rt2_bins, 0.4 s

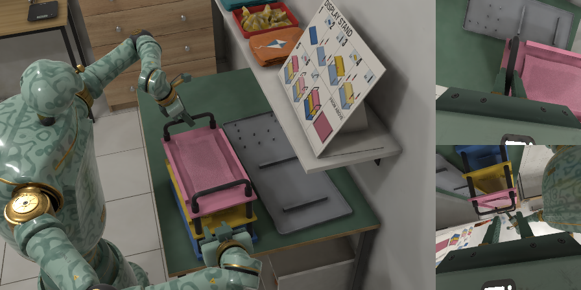R 525 -252 317, -26 87 -43, -96 -29 0, 35. L 448 226 275, 45 13 -89, 30 -96 0, 13. Base. Camera 575 -957 1237, -3 74 -67, 100 -2 -7

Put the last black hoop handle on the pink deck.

0 128 128 128 128 128 128 175 129 128 125 128 128 128 255 128 128 128
